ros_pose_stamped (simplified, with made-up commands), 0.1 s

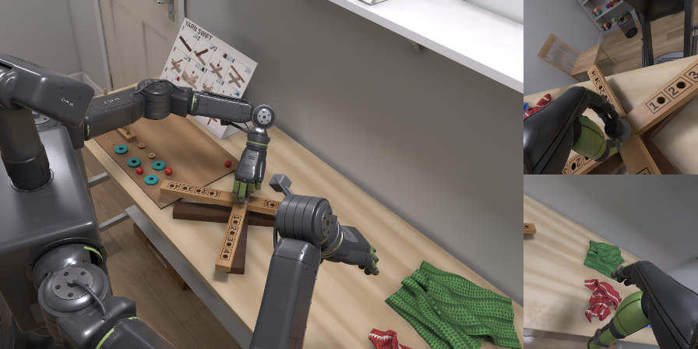R 459 -317 365, 0 0 -100, 100 0 0, 96, tips 15 -12 123, 21 106 124, 4 106 125, -13 107 122, -28 104 102. L 514 141 114, 0 -1 -100, 67 74 -1, 27, tips 14 -25 124, 24 -67 125, 6 -67 125, -10 -43 56, -22 -42 51. Base. Camera 74 -659 1023, 39 63 -67, 89 -45 9
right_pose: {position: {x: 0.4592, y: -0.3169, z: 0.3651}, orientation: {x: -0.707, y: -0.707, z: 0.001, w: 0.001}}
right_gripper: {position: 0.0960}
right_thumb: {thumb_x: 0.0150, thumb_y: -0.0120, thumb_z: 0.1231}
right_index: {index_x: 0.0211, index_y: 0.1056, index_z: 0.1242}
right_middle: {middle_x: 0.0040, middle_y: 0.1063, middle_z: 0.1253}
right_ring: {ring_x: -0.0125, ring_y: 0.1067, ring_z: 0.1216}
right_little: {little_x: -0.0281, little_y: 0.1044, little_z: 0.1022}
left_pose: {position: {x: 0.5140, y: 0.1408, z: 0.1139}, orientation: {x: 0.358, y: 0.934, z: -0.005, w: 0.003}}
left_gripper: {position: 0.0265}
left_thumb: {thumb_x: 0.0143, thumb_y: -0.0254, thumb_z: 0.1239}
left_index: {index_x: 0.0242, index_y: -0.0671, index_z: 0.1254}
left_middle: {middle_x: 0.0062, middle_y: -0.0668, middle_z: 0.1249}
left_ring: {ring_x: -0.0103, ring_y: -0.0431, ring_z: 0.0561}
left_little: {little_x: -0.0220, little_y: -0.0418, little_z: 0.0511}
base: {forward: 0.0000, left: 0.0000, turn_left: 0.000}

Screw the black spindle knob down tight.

right_pose: {position: {x: 0.4588, y: -0.3165, z: 0.3657}, orientation: {x: -0.707, y: -0.707, z: 0.001, w: 0.001}}
left_pose: {position: {x: 0.5115, y: 0.1409, z: 0.1128}, orientation: {x: 0.459, y: 0.889, z: -0.007, w: -0.005}}
left_gripper: {position: 0.0122}
left_thumb: {thumb_x: 0.0153, thumb_y: -0.0289, thumb_z: 0.1234}
left_index: {index_x: 0.0237, index_y: -0.0656, index_z: 0.1249}
left_middle: {middle_x: 0.0067, middle_y: -0.0658, middle_z: 0.1244}
left_ring: {ring_x: -0.0107, ring_y: -0.0425, ring_z: 0.0558}
left_little: {little_x: -0.0216, little_y: -0.0418, little_z: 0.0510}
base: {forward: 0.0000, left: -0.0001, turn_left: 0.000}
